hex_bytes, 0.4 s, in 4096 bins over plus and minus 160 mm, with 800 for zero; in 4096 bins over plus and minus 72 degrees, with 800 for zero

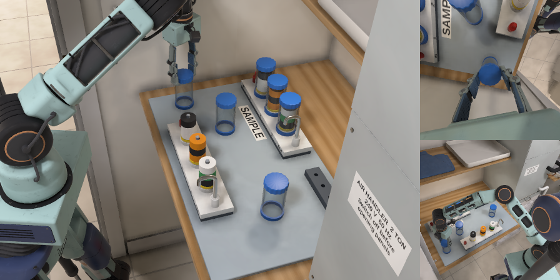R -72 861 1211, 0 100 0, -72 0 -70, 56. Base. Camera 989, 0 68 73, 100 -1 0

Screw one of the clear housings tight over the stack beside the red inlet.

85884B6C07FE7FF754A02800800800
